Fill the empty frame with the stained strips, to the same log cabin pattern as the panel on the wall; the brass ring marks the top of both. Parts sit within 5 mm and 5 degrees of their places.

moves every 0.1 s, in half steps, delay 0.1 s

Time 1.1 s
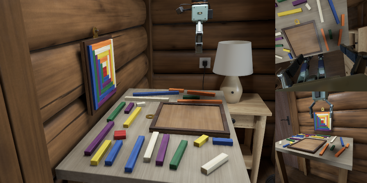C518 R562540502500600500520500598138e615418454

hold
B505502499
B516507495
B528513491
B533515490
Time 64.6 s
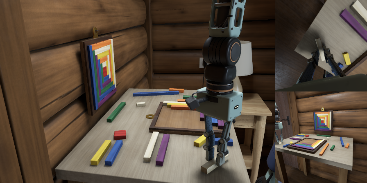C518 R550593389500600500436500577019e569438402

R499454547505514498500
R497466576505522498500
R497482598508530498500
R495494606510532499500
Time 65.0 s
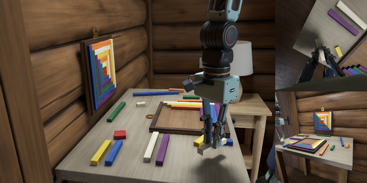C518 R549584399500600503444498583019e574431410

R495498606512532499500
R496500607513532500500
R497500606512532502500
R496500607512532502500
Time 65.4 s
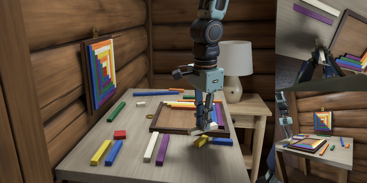C518 R548583422502600510466492594019e574430417

R496500607512532502500
R496500607512532502500
R495500606512532504500
R496500607512532504500
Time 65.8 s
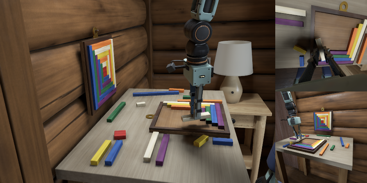C518 R548583446504598517490484598019e572431423

R495500606513530505500
R496502596512528504500
R496504579511524506500
R499508556507516504500
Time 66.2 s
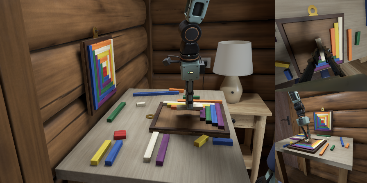C518 R547583468506597523513476596019e569435430

R500508534505510503500
R499504515
hold
hold
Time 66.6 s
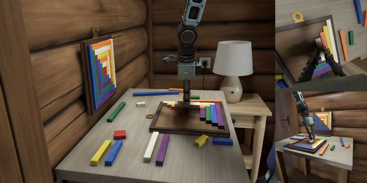C518 R547585477506596526522473594019e567437432

R501500498
hold
hold
R500512500
R497522501
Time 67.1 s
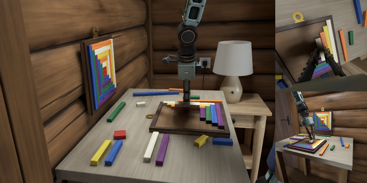C518 R547585477506596527522473594019e566437432

R499524502
R503520504
R506512506
R507506504
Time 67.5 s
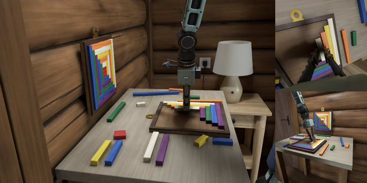C518 R547590477506596527522473594019e563441432

hold
hold
R499500497
R499500497500500500510
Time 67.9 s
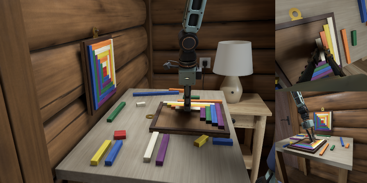C518 R547590478506596527522473594019e563442433

R500500500500500500507
R500500500
hold
hold
R501488498
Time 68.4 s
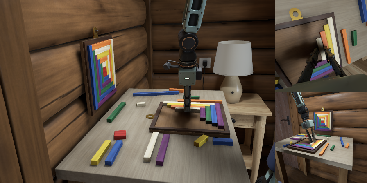C518 R547590477506596527522473594026e563442433

R502476492
R506474469496500500500
R511482442492500502500
R517490423489500503500
